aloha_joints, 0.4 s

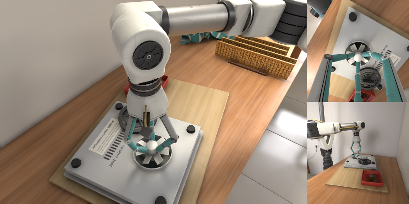R joints 97 23 -83 91 -90 97 -130, 527 17 90, 0 0 -100, 95 31 0, 23, tips 0 -17 198, 16 10 199, -16 9 199. Torso joints 264. Camera 290 193 553, 54 -44 -72, -67 -74 -6
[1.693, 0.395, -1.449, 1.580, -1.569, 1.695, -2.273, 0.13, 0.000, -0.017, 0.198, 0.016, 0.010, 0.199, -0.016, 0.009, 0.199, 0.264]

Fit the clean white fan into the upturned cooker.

[1.677, 0.396, -1.458, 1.582, -1.584, 1.680, -2.274, 0.05, 0.000, 0.001, 0.192, -0.011, -0.005, 0.188, 0.011, -0.004, 0.188, 0.264]
